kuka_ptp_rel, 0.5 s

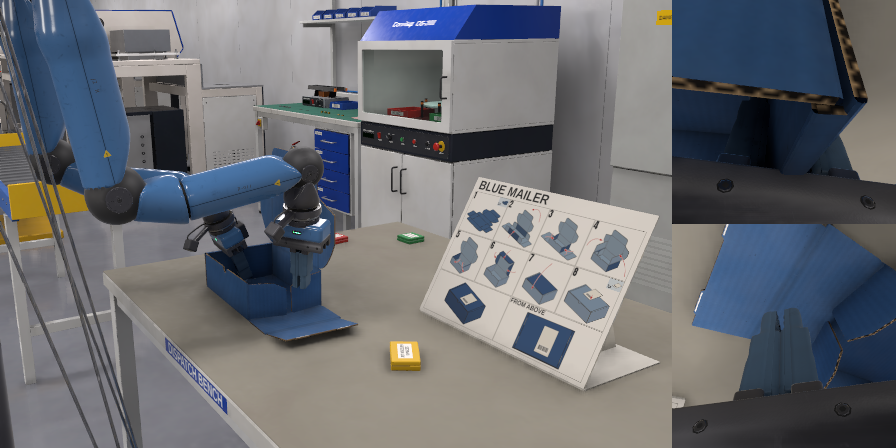R joints 8 1 99 9 -99 -46, 446 -231 906, 5 16 -99, -64 76 9, 4. L joints -18 -3 85 -12 -63 21, 472 126 820, 37 7 -93, 0 100 7, 25. Torso joints 804. Base. Camera -146 -1398 1342, 48 84 -24, 87 -50 -1

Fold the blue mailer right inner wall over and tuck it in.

R: PTP_REL {A1 15.47, A2 7.95, A3 -20.88, A4 8.44, A5 4.31, A6 20.54}
R: GRIP(0.0)
L: PTP_REL {A1 -0.01, A2 -0.04, A3 0.05, A4 -0.01, A5 0.00, A6 0.02}
L: GRIP(24.4)
